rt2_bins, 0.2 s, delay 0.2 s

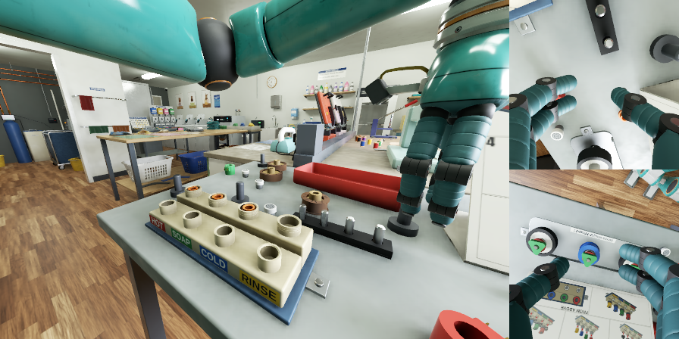R 361 -292 242, 1 0 -100, -52 86 -1, 49, tips 0 -34 146, 12 33 147, -12 33 147. L 428 58 103, -2 -1 -100, 99 -13 -1, 34, tips 0 26 146, 12 -25 146, -12 -25 147. Base. Camera 172 68 186, 66 70 -28, 73 -68 0

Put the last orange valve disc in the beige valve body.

0 128 128 128 128 128 128 154 128 128 128 128 128 128 128 128 128 144 98 121 128 128 80 186 128 128 128 128 128 128 128 128 128 128 128 128
